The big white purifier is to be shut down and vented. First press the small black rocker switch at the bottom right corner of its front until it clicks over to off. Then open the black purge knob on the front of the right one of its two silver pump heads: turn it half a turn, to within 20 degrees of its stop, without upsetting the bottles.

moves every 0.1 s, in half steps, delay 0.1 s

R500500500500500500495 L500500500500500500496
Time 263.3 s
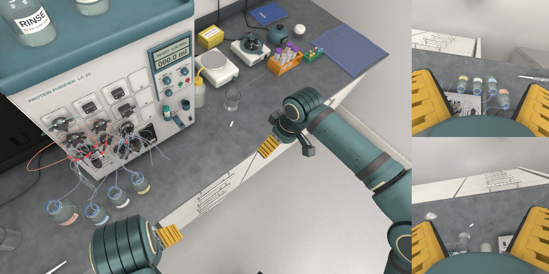C561 R561664338500600500420500440087e606619267 L476640260500600500420500440087e506614184

R495506503502496503500 L499504506504500499500
R485516510507490507487 L497512514510500501489
R475528517512482511500 L493522526516502499500
R466538520516474513486 L492528534522502500481
R459542525520470516500 L491532540526502499500
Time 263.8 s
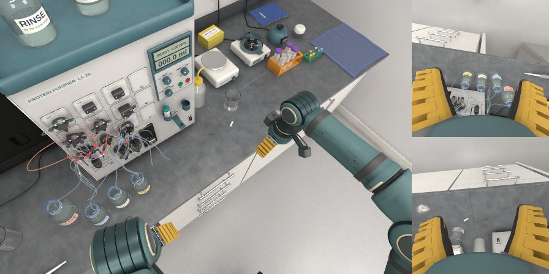C561 R557668340494600506426499433072e607619267 L475643264501600508419505441073e506614184

R460544527523470516490 L491532540529502500492
R460544527524470515500 L490534543529504500500
R460544527525470512491 L490534543527504501491
R458544528525470512500 L488534544527504501500
R460542527527472511489 L488534544527504504491
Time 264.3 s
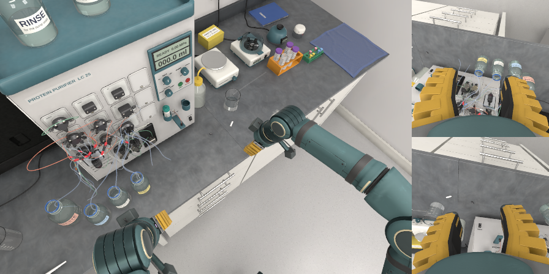C561 R546680347478595522447507416050e607621269 L473652275501595532418519446054e504614181

R462542525528472510500 L488536544527506504500
R463542527529472507490 L489536545527506504492
R461542528529474507500 L488536547527504504500
R459544529531474506490 L487538549526504507491
R461544528532474505500 L486538548527504508500
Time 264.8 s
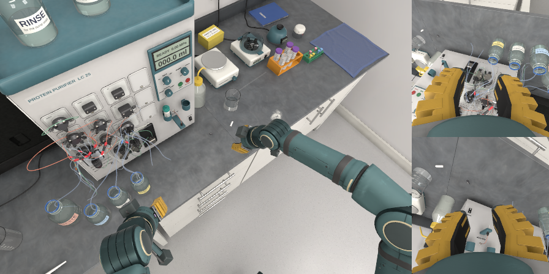C561 R536691355464585538467526409028e606624274 L470661287499585553415528455036e501616182

R461542528534476504490 L487538549526504509491
R462542530533478502500 L486538550524502511500
R462542530534478501492 L486538550525502512490
R462542530534480501500 L484540552525500512500
R463540527535482498492 L483538550523500513494
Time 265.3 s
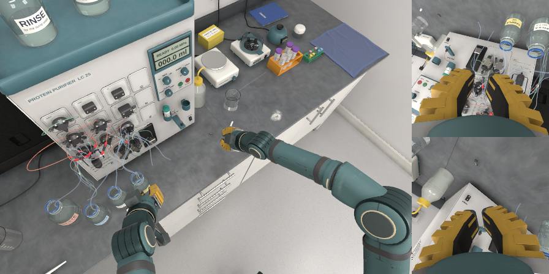C561 R526702362453571552486552416008e600631279 L466671300494570571411528464018e496620187

R462540530537482497500 L484538552523498516500
R462540533537484497500 L482538553523496516500
R464542533537486497500 L485536553521494517500
R463540532537486494500 L482536553521494517500
R463538532539488493500 L481534551520492516500
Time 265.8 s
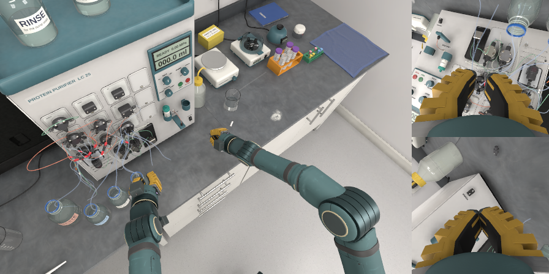C561 R516713370445553565499577436000e585639281 L461681314483553583409522466013e493626196

R463538534539490493500 L480534549520490516500
R462540537539492493500 L481532551520490516500
R466538539539494493500 L481532551518490517500
R468534535537496494500 L481526547517490515500
R472530530533498495500 L483522540516490513500
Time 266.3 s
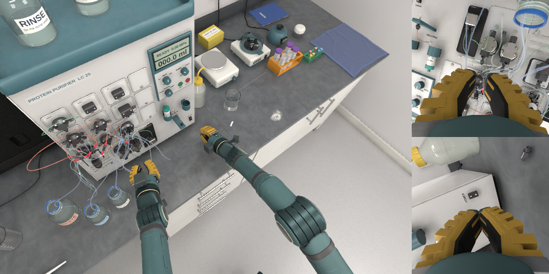C561 R506723380442533574510594466000e564656280 L456690328469535589409516462013e495634211

R479522523524498496500 L486516529513492508500
R487514516517500496500 L492510520509494506500
R495508511511500498500 L493504512
L499502506
R501500502
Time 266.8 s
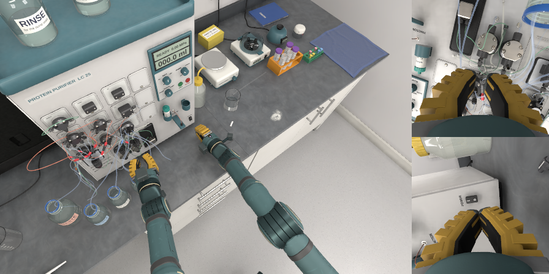C561 R502728384441522578513598483000e556671280 L453693334463525589410513459013e498641220

hold
hold
R494508509 L500500500505496489500
R484518523 L500500500512492475500
R476522533 L498500501517488457500
R476518535 L498502501523484444500
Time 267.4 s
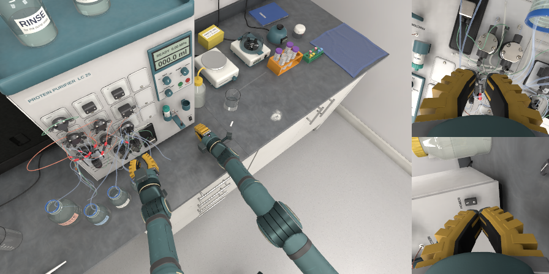C561 R501729386441522578513598483000e556675282 L453693334462525589413522457013e497641220

R479512530 L500500500527482436500
R486506522 L502500499529482435500
R488504515 L500498500528482433500
R489500512 L497500499527482436500
R491500511 L500500500529482435500
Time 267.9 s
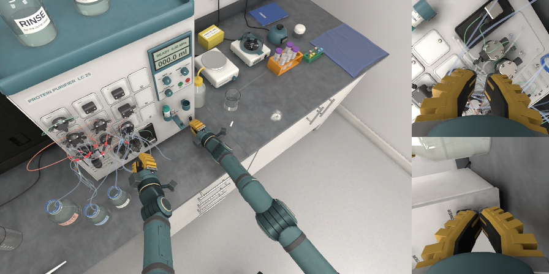C561 R496732394441522578513598483000e559687286 L453693334462525589447573457013e491644216

R493498512 L500500500529482435500
R494502509 L500500500524484443500
R492500510 L500500500520488451500
R492500510 L499504503512492468500
R494498509 L498504504506496487500
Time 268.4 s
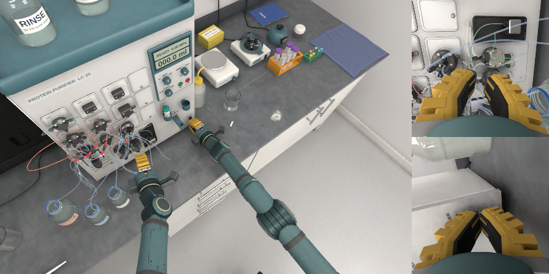C561 R494732395442522578513598483000e561693288 L454693333462525589500596473013e484648213

hold
hold
hold
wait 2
L498504504
hold
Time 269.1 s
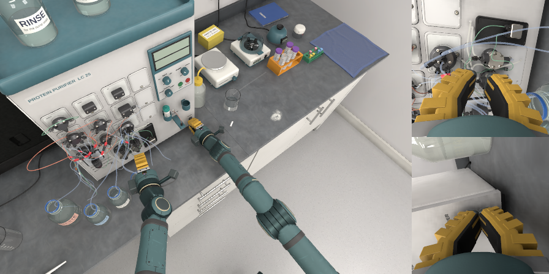C561 R494733396441521578513598483000e561694288 L453693333462525589506597476013e483649213

hold
hold
R506494494 L494508513
R517490479500500500510 L491512526
R532484462500500500507 L489516531
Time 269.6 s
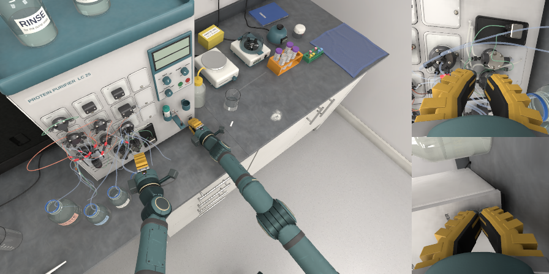C561 R494733395441521578513598483000e560691288 L453693335462525589506597476013e483649214

R545480448499500498527 L491512530503498501500
R551472447 L491512533
R553468450500502500540 L486512533503498501500
R553464453 L487510530
R548462456498500501533 L489508524
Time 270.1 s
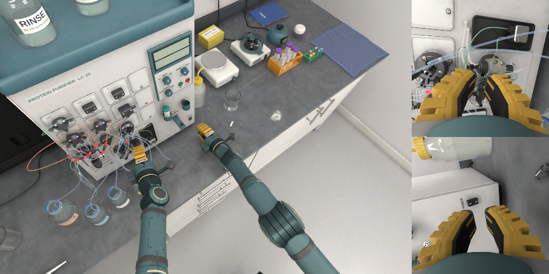C561 R506727383442521578513598483027e556668280 L450697343461524589506597477013e485658222

R544464461 L492504520
R536470471 L494504516
R527476480 L494502513
R517482486 L496502508
hold
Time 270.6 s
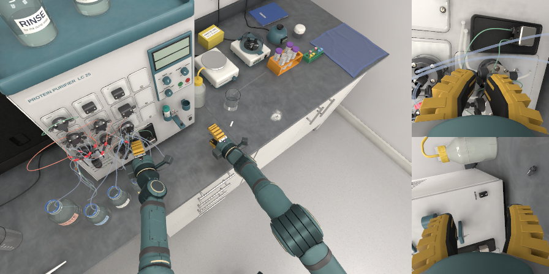C561 R516718374441522578513598482062e559652274 L448699348461523589506597477013e488663227

hold
hold
hold
L501502502500500500486
R500500500
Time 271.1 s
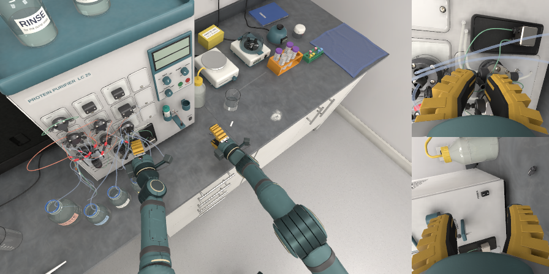C561 R517717374442522578513598482062e560651274 L447698349461523589506597477013e488663227

hold
hold
hold
hold
L498500501502498496500
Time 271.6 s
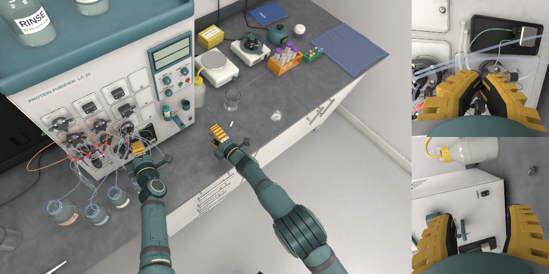C561 R517717373442522578513598482062e560651274 L448699349461523589506597478000e488663227

L498500501511492473500
L498502501524486446500
L498502501533480420500
L497502502540478409500
L497502502543474402500
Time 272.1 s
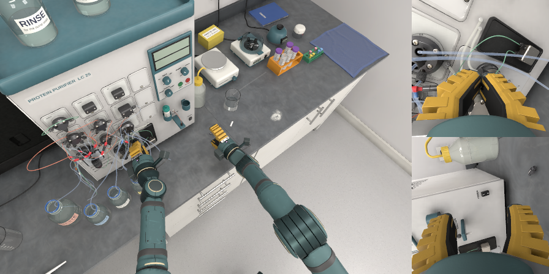C561 R517717373442522578513598482062e560651274 L448698349461523589547588498000e485666226

L498502501543474399500
L498502501543474402500
L498502501545474401500
L498502501543474399500
L500502500543476399500
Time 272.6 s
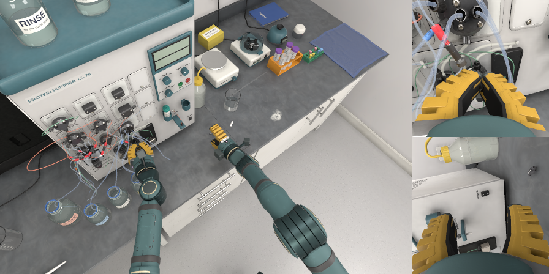C561 R517717373442522578513598482062e560651274 L448698349460522589592514537000e478677222

L500502500543474399500
L500502500543474399500
L500502500540476401500
L498502501542476400500
L498502501542474400500
